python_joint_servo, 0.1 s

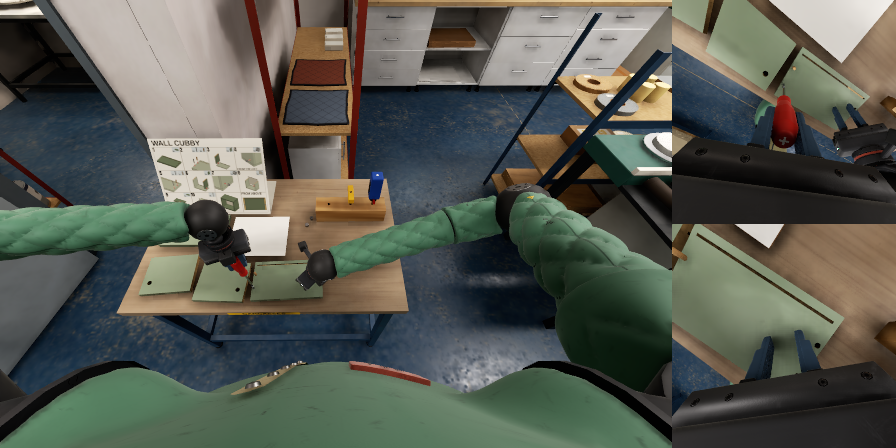R joints 60 24 -112 114 28 -61 61, 496 97 31, 26 29 -92, 75 -66 0, 30. L joints 65 68 -99 137 59 -76 95, 458 279 202, 0 0 -100, 36 -93 0, 27. Torso joints 890. Base. Head 0 54. Camera 132 3 859, 58 0 -82, 0 -100 0
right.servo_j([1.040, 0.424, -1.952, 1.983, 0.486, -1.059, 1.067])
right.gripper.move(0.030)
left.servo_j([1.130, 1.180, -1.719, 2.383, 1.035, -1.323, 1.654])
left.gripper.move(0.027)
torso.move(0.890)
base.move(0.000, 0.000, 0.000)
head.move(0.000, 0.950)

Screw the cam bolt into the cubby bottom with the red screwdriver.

right.servo_j([1.032, 0.420, -1.956, 1.964, 0.480, -1.049, 1.065])
left.servo_j([1.099, 1.181, -1.685, 2.384, 1.028, -1.337, 1.904])
left.gripper.move(0.000)
torso.move(0.889)
base.move(0.000, 0.000, 0.001)
